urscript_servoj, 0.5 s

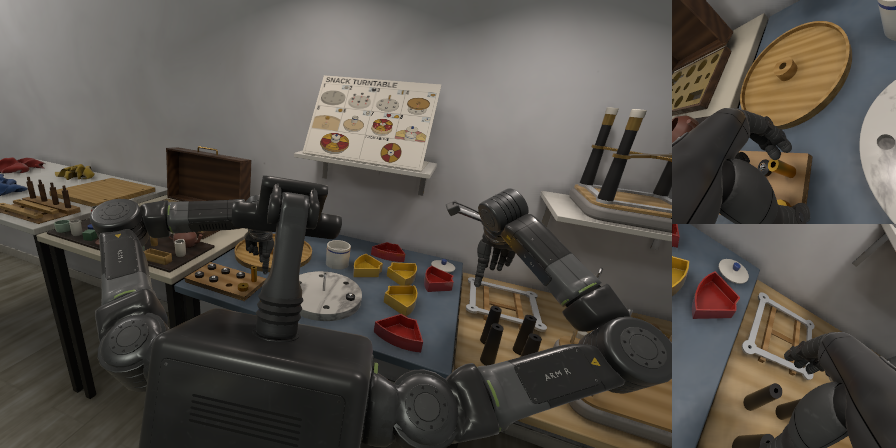R joints 146 69 -91 105 -101 97 -126, 539 -389 194, 0 0 -100, 92 -39 0, 96, tips 15 -12 123, 21 106 124, 4 106 125, -13 107 122, -28 104 102. L joints 135 44 -97 111 73 -93 88, 577 193 97, 0 0 -100, -92 -40 0, 54, tips 15 -12 124, 23 -81 125, 7 -81 125, -10 -40 66, -22 -39 59. Torso joints 79. Base. Camera -282 -138 594, 92 14 -37, 18 -98 8
servoj([2.5397, 1.2031, -1.5892, 1.8262, -1.7687, 1.6926, -2.2003]) # right
rq_move(0) # right
set_thumb([0.015, -0.012, 0.123]) # right
set_index([0.021, 0.106, 0.124]) # right
set_middle([0.004, 0.106, 0.125]) # right
set_ring([-0.013, 0.107, 0.122]) # right
set_little([-0.028, 0.104, 0.102]) # right
servoj([2.3500, 0.7709, -1.6866, 1.9448, 1.2709, -1.6159, 1.5415]) # left
rq_move(112) # left
set_thumb([0.015, -0.012, 0.124]) # left
set_index([0.023, -0.081, 0.125]) # left
set_middle([0.007, -0.081, 0.125]) # left
set_ring([-0.010, -0.040, 0.066]) # left
set_little([-0.022, -0.039, 0.059]) # left
set_torso([0.079])
set_base([0.000, 0.000, 0.0000])

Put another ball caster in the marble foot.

servoj([2.5414, 1.2021, -1.5884, 1.8252, -1.7686, 1.6943, -2.2008]) # right
servoj([2.3472, 1.0762, -1.7656, 1.9767, 1.1760, -1.5681, 1.4240]) # left
set_index([0.023, -0.082, 0.125]) # left
set_middle([0.007, -0.082, 0.125]) # left
set_little([-0.022, -0.040, 0.059]) # left
set_base([0.000, 0.000, 0.0003])
